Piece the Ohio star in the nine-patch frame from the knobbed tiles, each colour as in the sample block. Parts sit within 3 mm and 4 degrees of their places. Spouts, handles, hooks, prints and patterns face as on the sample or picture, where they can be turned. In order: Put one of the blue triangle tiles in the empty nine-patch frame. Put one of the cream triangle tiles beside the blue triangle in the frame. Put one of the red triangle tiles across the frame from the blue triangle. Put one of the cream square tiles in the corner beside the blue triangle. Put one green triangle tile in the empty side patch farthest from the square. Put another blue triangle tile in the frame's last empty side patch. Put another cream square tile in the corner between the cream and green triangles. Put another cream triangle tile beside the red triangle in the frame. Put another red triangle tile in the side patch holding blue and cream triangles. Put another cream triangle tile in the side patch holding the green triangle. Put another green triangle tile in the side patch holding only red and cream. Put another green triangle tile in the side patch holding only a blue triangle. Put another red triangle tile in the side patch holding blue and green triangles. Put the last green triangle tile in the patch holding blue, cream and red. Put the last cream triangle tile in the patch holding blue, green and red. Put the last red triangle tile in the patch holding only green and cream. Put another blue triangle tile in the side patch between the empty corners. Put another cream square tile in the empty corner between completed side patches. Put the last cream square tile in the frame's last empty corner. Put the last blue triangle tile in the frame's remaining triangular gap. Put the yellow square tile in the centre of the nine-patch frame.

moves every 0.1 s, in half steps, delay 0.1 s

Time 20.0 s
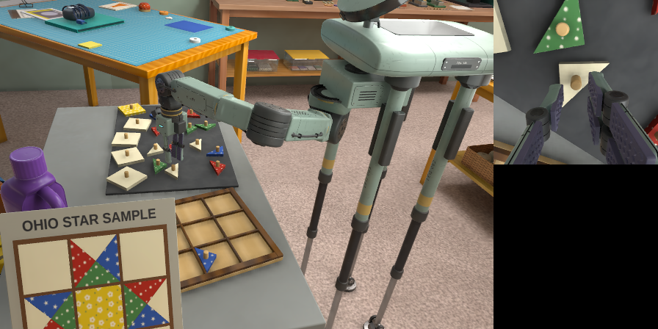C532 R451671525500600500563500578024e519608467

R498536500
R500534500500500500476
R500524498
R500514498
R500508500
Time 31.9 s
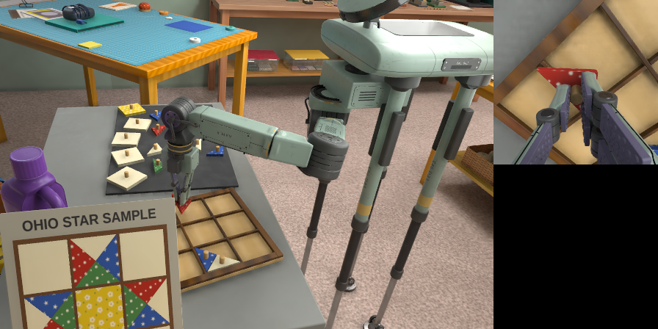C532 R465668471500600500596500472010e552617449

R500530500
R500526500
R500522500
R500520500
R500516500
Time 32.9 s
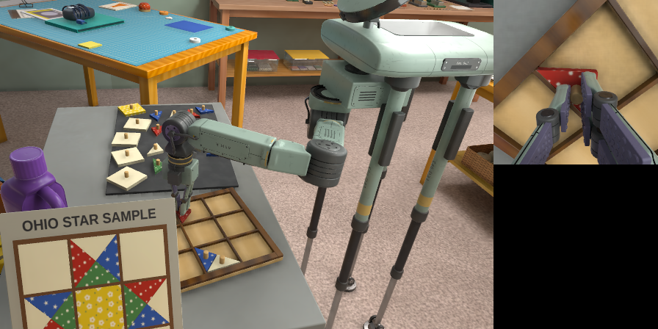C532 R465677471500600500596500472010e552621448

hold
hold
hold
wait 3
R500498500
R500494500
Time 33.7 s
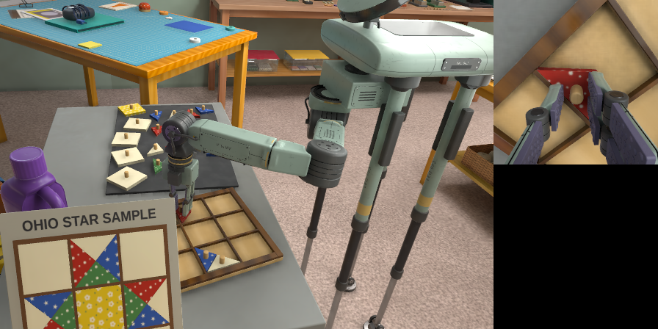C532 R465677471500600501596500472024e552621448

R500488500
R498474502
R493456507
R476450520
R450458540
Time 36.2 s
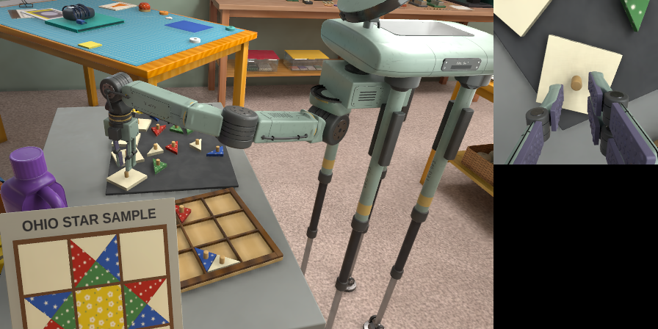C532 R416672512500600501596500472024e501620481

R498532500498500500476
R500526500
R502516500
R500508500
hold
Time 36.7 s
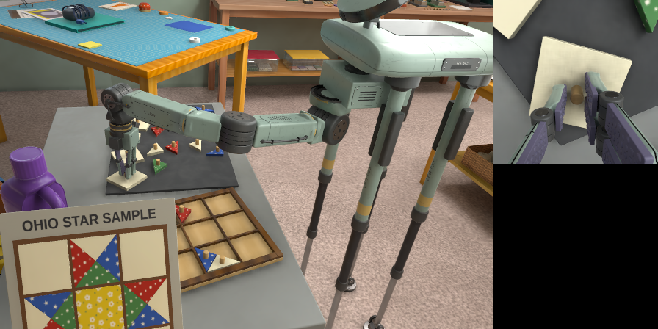C532 R416678512500600500596500472012e500622481

hold
R500500500
hold
hold
R500490500
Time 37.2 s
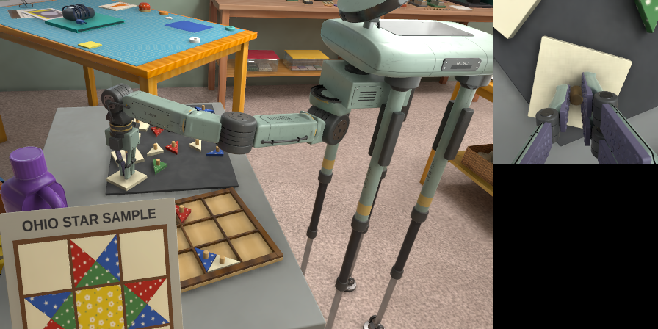C532 R416678512500600500596500472011e500622481

R500480498
R506462489500498500500
R517452475500496500500
R532456447502488500500
R546468423502482500500
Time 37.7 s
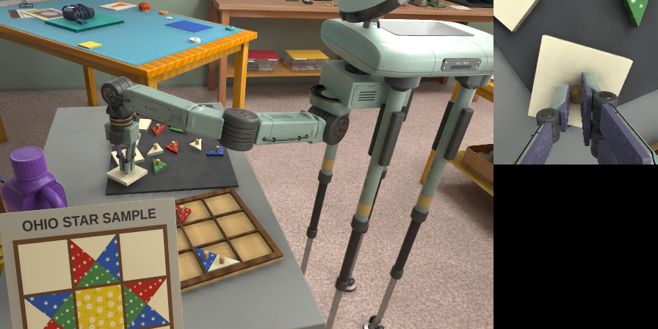C532 R418670508500600500597500474010e505617477

R555480408500476500500
R555488408500474498500
R557494407500472498500
R557498409500472498500
R557498407498472500500
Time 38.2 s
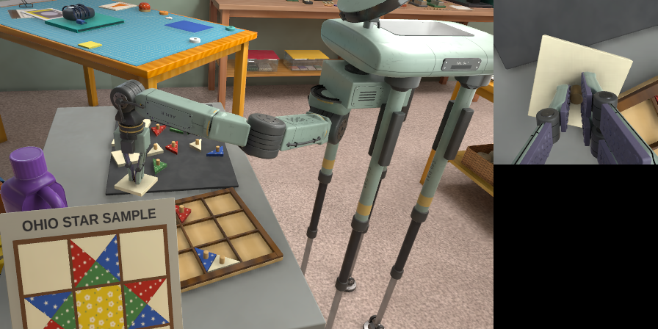C532 R433666484500600500600500498010e523615462

R555498408500472500500
R555500408500472498500
R555502408500472498500
R556502406500472500500
R557502407500472500500
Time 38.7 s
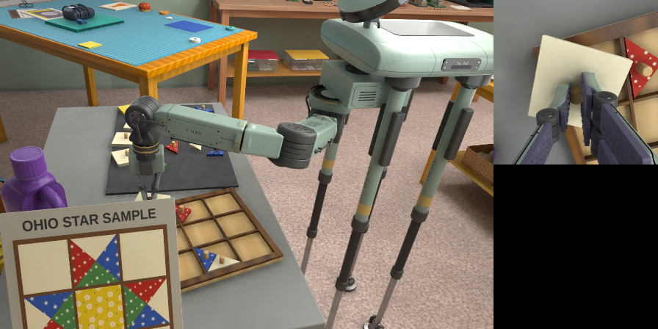C532 R448666459500600500597500524010e540615453

R555502408500472500500
R556504406498470498500
R558504405498470498500
R557506409498472500500
R549506421500472500500
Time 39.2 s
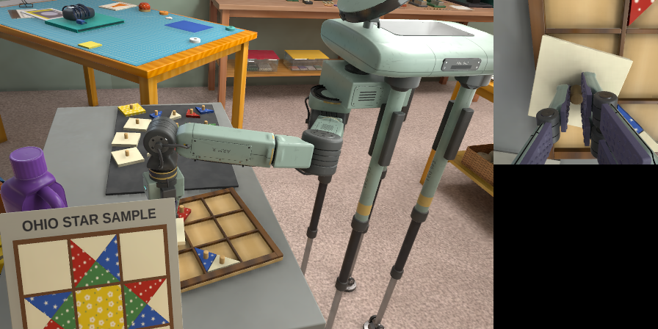C532 R463667434500600500587500549010e553616449

R540504434500472500500
R526502456498478500500
R517502471498484500500
R506500487
R503500496500498500500
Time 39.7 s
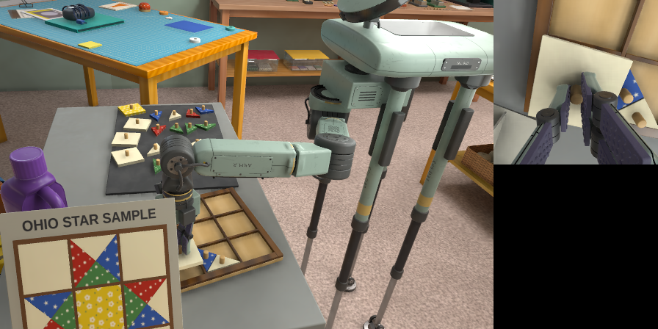C532 R471668420500600500576500565010e557616448

hold
hold
R500512500500498500500
R500526498
R500530498500498500500
R500526500
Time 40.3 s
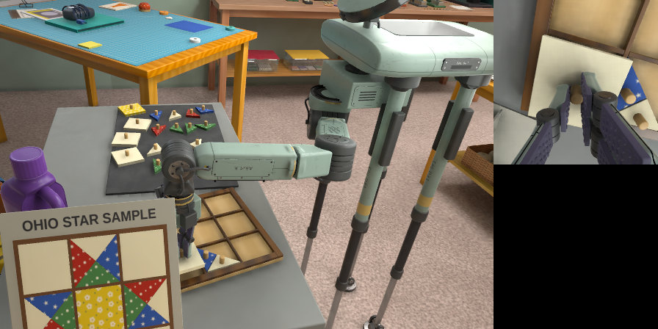C532 R471672420500600500575500566010e557618447

R500522502
R500520500
R500516500
R500510500
R500504500
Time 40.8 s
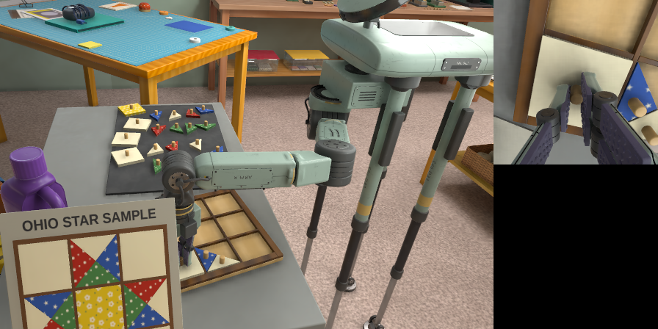C532 R471677420500600500575500566010e558620447

hold
hold
R500500500500500500514
hold
hold
hold
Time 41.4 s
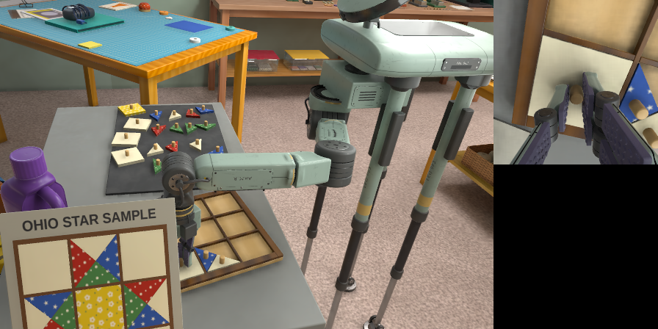C532 R471677420500600500575500566020e558620447

hold
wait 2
R500498500
R500494500
R500486500
R499474506
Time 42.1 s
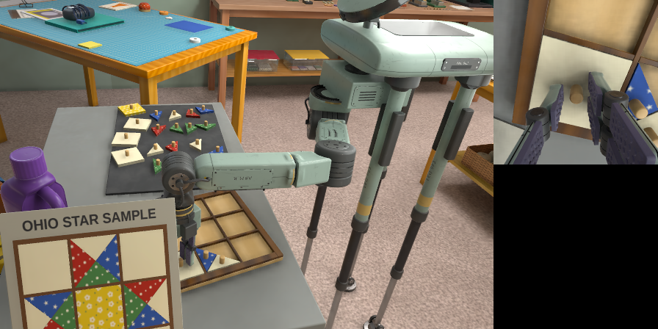C532 R471676420500600500575500566024e558620447

R495456515
R487452540
R477462573
R471476594
R469486602
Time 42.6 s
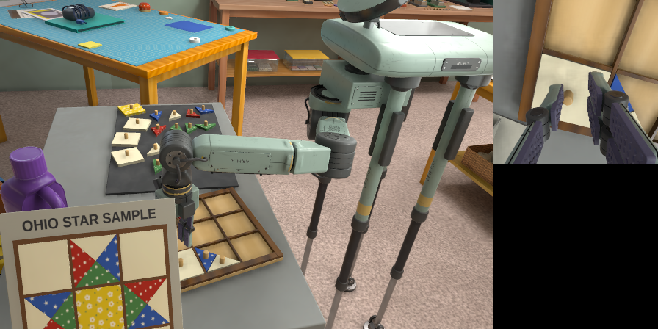C532 R468666432500600500575500566024e556614449

R467492602
R467496602
R467498604
R469500602
R469500602
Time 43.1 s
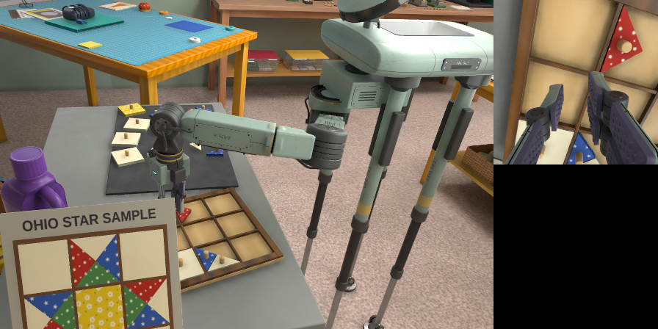C532 R459665459500600499575500566024e548611452

R467500604
R467500602
R469502604
R470504600
R467504602
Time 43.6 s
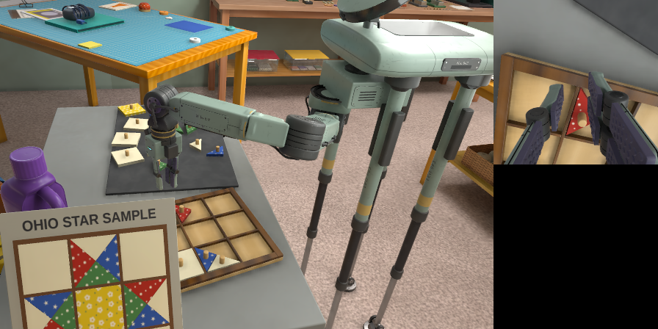C532 R451665487500600500575500566024e534609458

R468506600
R469508604
R469510602
R467512604
R471512594
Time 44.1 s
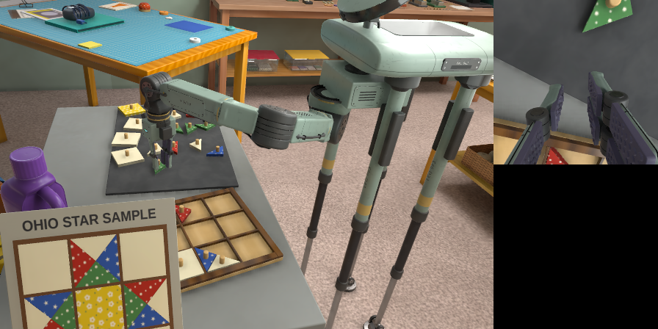C532 R442667515500600500575500566024e517608469

R476512579
R481508558
R487506538
R494504521
R498502510
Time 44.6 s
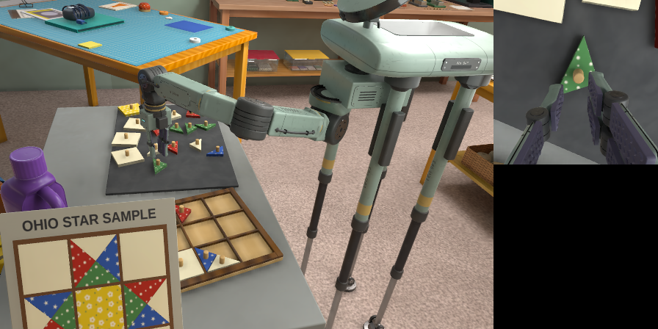C532 R437670532500600500575500566024e508609477

hold
hold
R498514498
R498528498
R498536498
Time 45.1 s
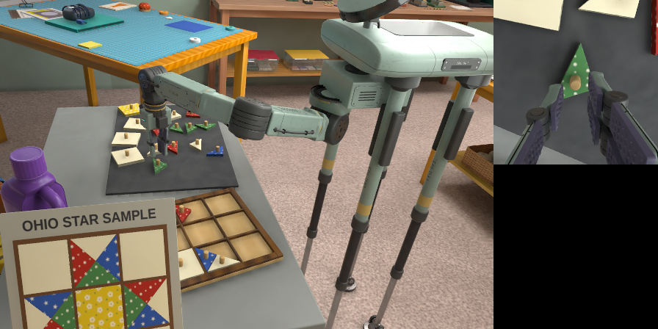C532 R437672532500600500575500566024e508610476

R500534500500500500476
R500524500
R500514500
R500506500
hold
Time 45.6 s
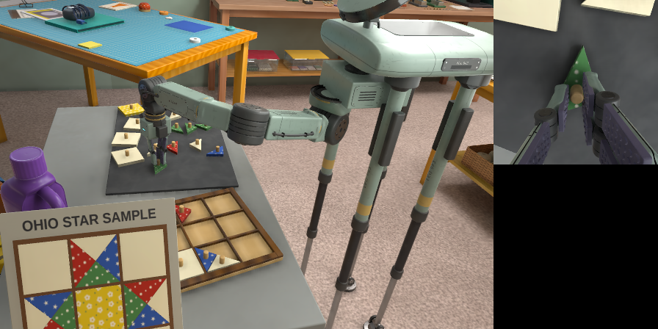C532 R437678532500600500575500566011e507613476

hold
R500494500
R502482498
R508462491
R518450479
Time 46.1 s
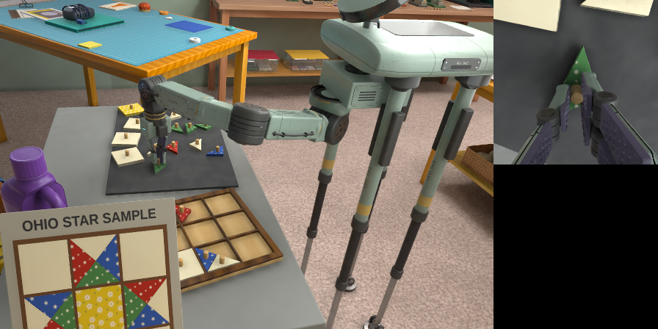C532 R437676532500600500575500566010e508611475

R537454454500498500500
R557466433500496500500
R565480420500494498500
R569488419500494498500
R568494419500494498500
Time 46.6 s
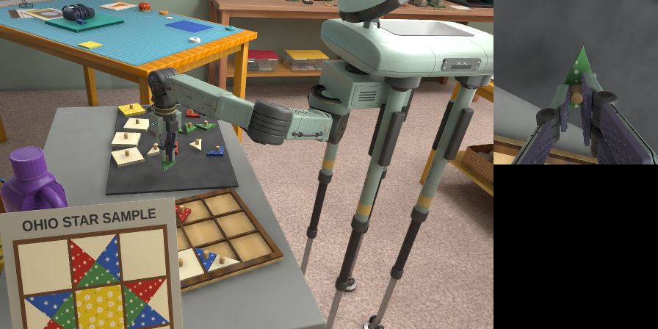C532 R450666516499600500573500569010e527606463

R570498417500494498500
R570500415500494498500
R570502415500494498500
R570502417500494498500
R570502417500494500500
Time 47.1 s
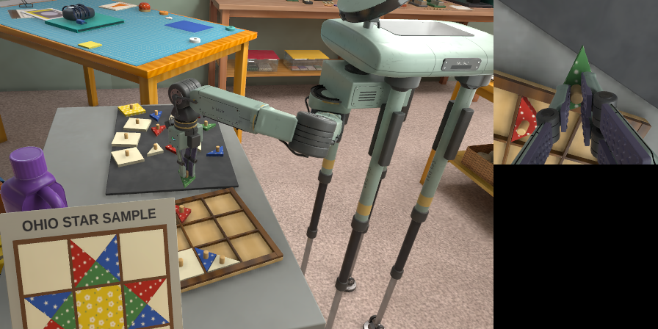C532 R468666494500600500569500573010e552607452

R568502419498494500500
R568504417498494498500
R570504417500494498500
R567506421500494500500
R557506431498494500500
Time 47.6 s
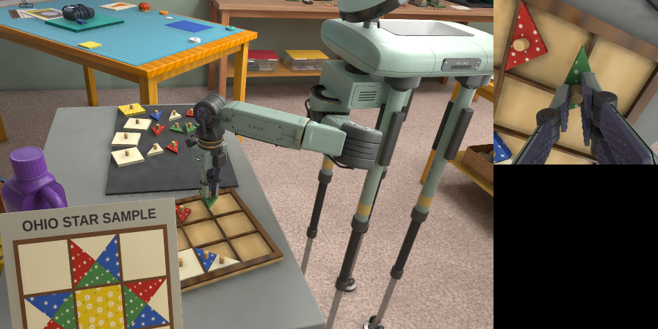C532 R487667472499600501565500576010e577610449

R549506442498494498500
R533504461500496498500
R521502475
R508500487
hold
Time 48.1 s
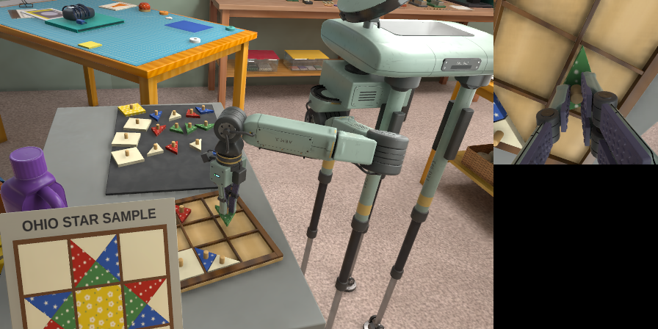C532 R497668460500600500562500579010e587612449

R500500500
hold
R500502500
R500514500500498500500
R500526500
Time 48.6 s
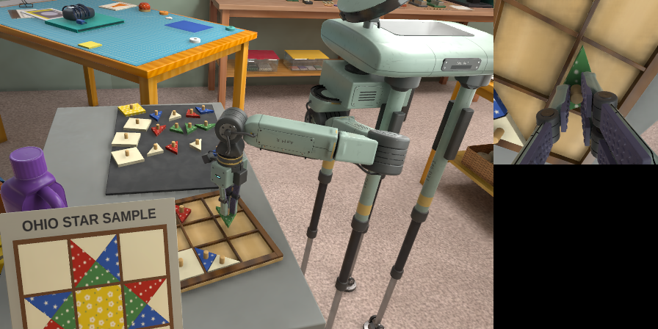C532 R497669460500600500561500579010e587612449

R498528500
R498526500
R500522500
R500518500
R502514500
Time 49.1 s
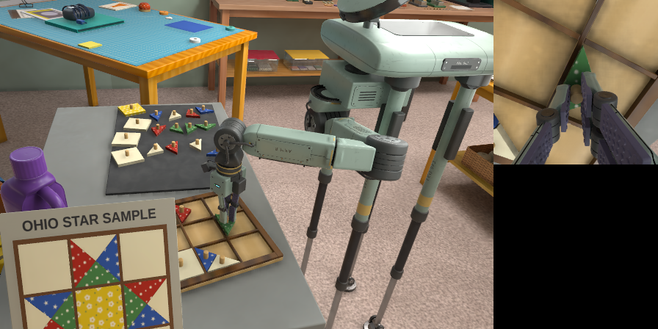C532 R497675459500600500561500579010e587615448

R500510500
R500506500
hold
hold
R500500500500500500514
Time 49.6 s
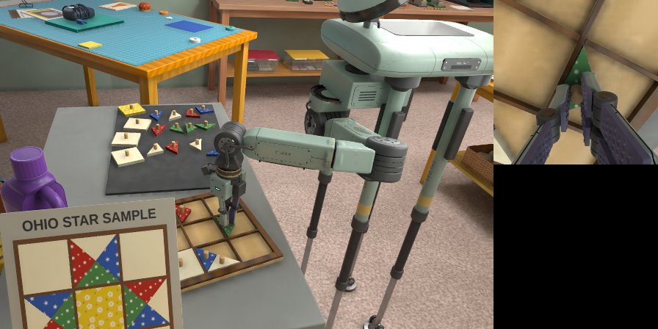C532 R497677460500600500561500579010e587616448

hold
hold
hold
hold
hold
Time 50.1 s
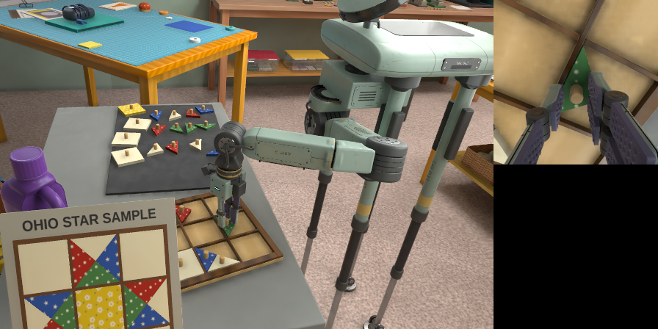C532 R497677460500600500561500579024e587616448

R500498500
hold
R500494500
R500488500
R499474506
R499458514
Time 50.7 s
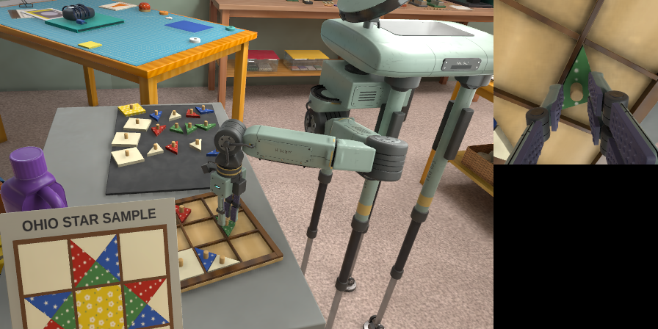C532 R497674460500600500561500579024e587615448

R495452538
R491462572
R487476593
R487486603
R487492605
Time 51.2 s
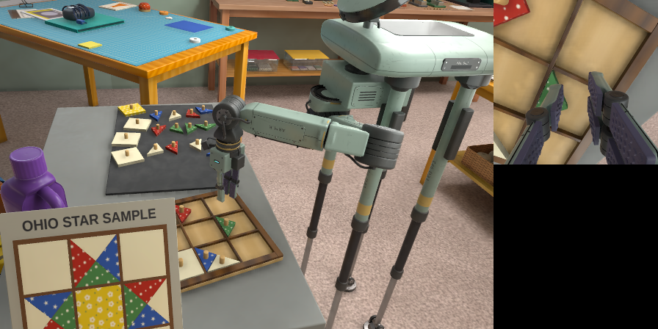C532 R495665479500600500561500579024e580607450

R487496603e442504496
R487498603e434510494
R487500603
R487500603e422498506
R489502606e409512508
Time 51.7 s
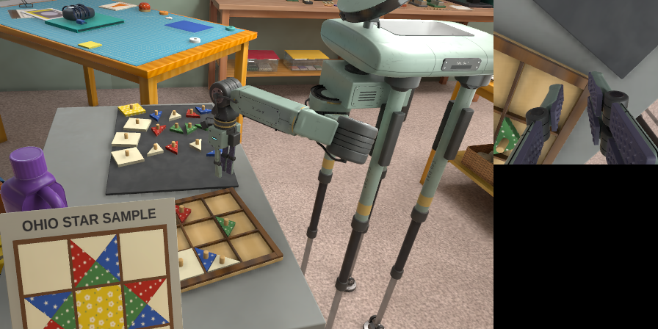C532 R491664507500600499561500579024e562606451

R487504603e408502516
R487502603e408490526
R489504604e399508531
R487510603e398510536
R486512601e404496548
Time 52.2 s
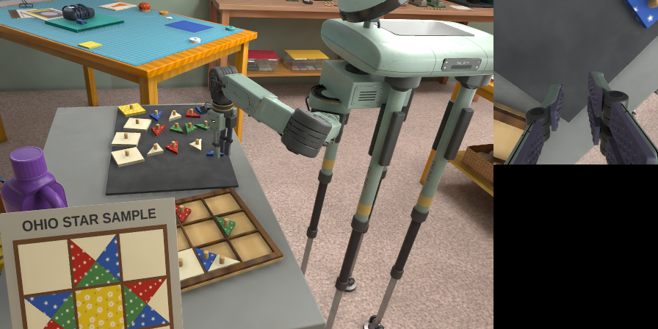C532 R488666535500600500561500579024e535607458

R488514601e403506554
R489514596e405524554
R490514579e423518553
R493510560
R495506540
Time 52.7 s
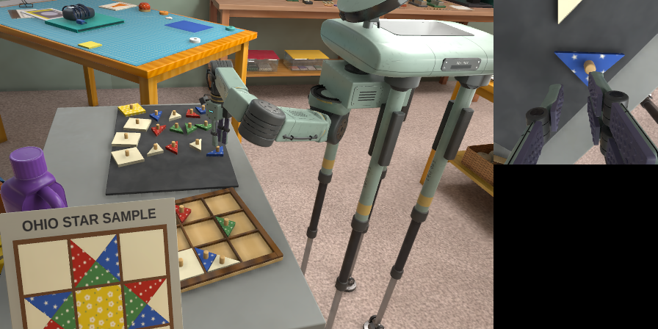C532 R485669558500600499561500579024e513608472

R496504522
R499502508
hold
hold
R500500500
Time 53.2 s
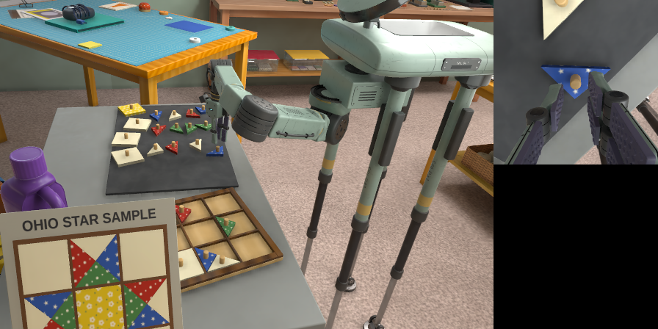C532 R485670560500600500561500579024e511608474

R500502500
R500516500
R500530498
R500534498
R498532500500500500476
R500524500
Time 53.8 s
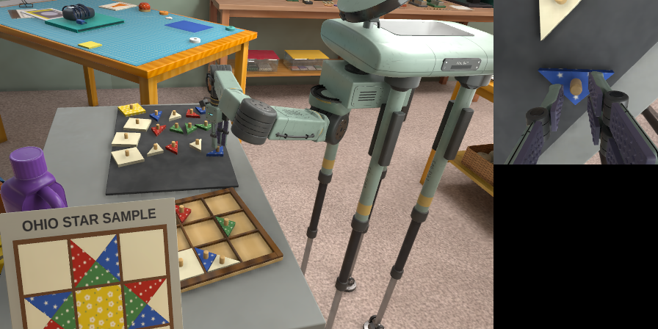C532 R485676560500600500561500579024e510611474

R500516500
hold
hold
R500502500
hold
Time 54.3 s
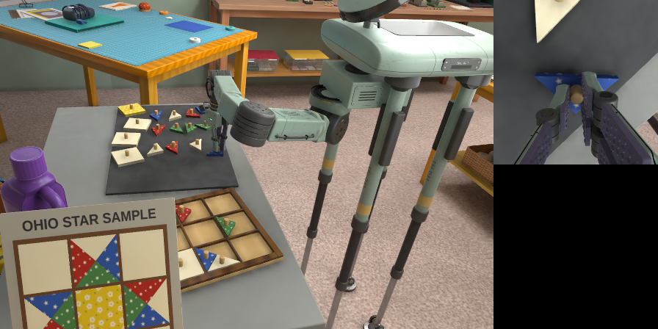C532 R485678560500600500561500579011e510612474

R500498500
R500488500
R497472493
R495456483
R489454457500502500500
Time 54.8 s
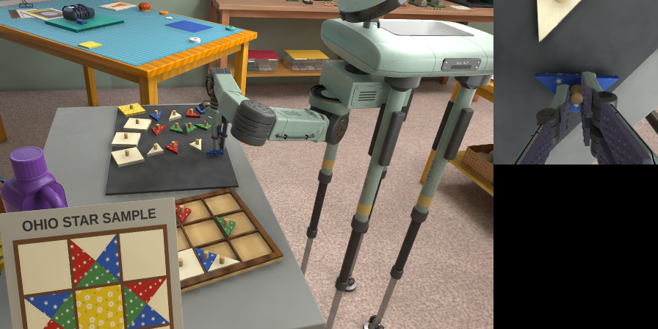C532 R485674559500600500561500579010e512609472

R483462428500506500500
R478474407500508500500
R476484398500510500500
R474490396498510500500
R474494398498512500500
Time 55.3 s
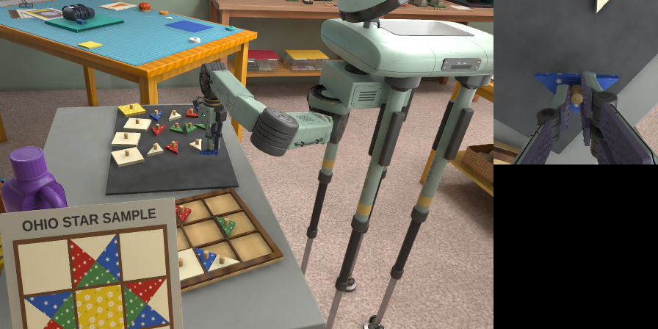C532 R479666538500600501566499575010e528613459

R475498400498512502500
R474500398498510502500
R474500396498510500500
R476500398498512500500e538528478
R474500398500512500500e536524482
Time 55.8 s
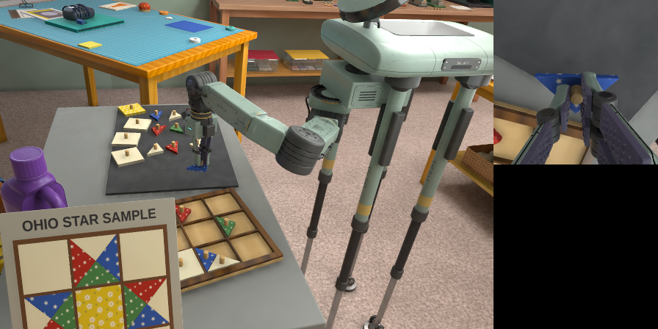C532 R473666510500600500573500568010e541619451

R474502398500510500500e535510486
R475502400498510500500e536482492
R475502400498510502500e527480497
R474500398498510502500
R473502400498512502500
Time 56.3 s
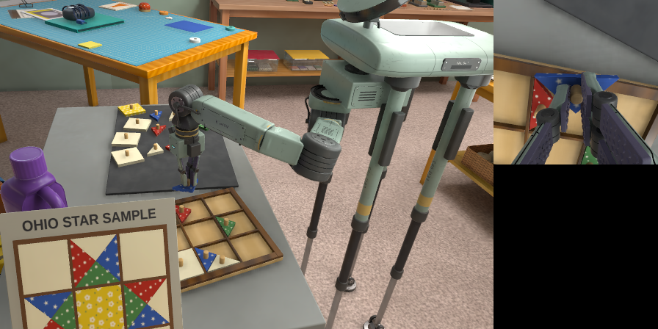C532 R466666483500600501580499560010e549618449

R474504398498512500500
R476506398500510500500
R476506406500510502500
R480506419498512502500
R482504440498510502500
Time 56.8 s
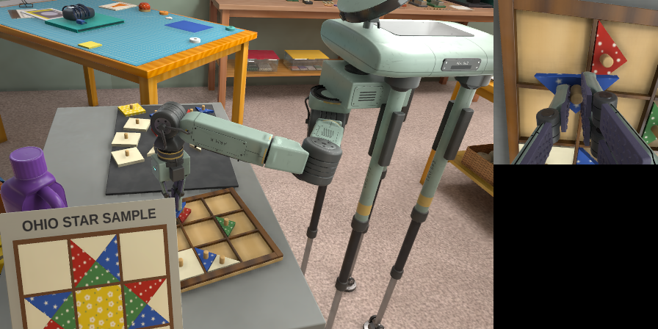C532 R460667456500600501586500552010e548621449

R489502461498508500500
R493502481
R497500493
hold
hold
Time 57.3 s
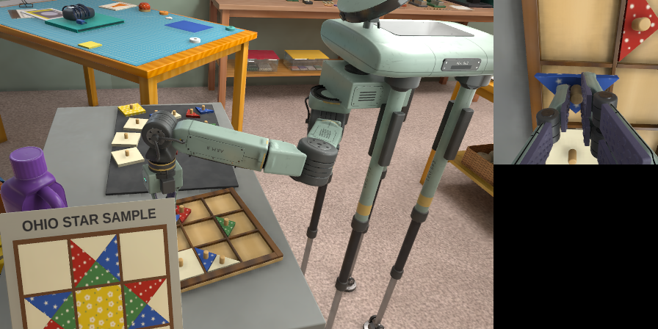C532 R458668449500600500588500547010e547621449

R498512500500502500500
R498526500500504500500
R500530500
R500526500
R500522500
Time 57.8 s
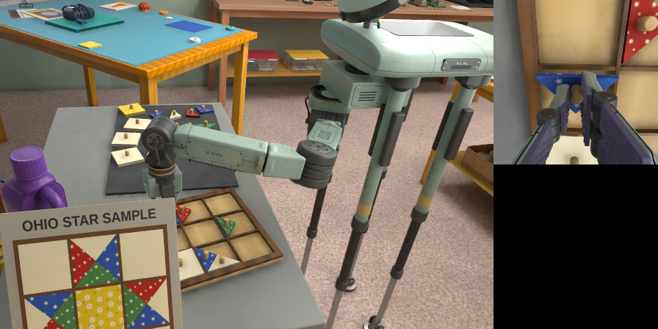C532 R457673449500600500589500546010e547624449

R500520500
R500516500
R500510500
R500506500
hold
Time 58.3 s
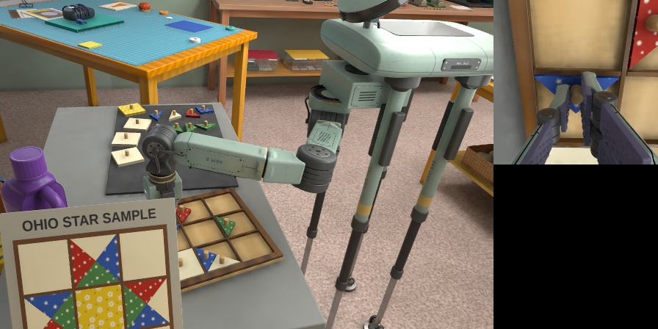C532 R457677448500600500589500546010e547626448

hold
hold
R500498500500500500514
hold
hold
hold
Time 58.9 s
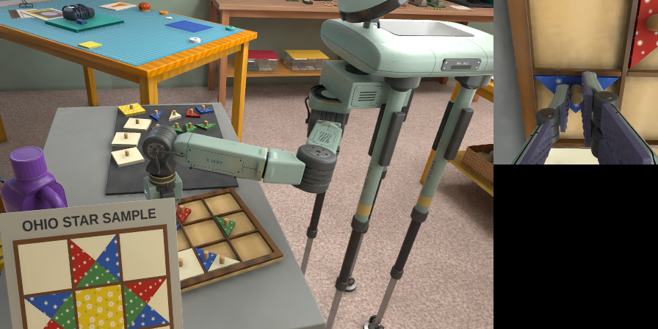C532 R457677448500600500589500546017e547626448

hold
hold
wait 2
R500494500
R500486500
R497472506
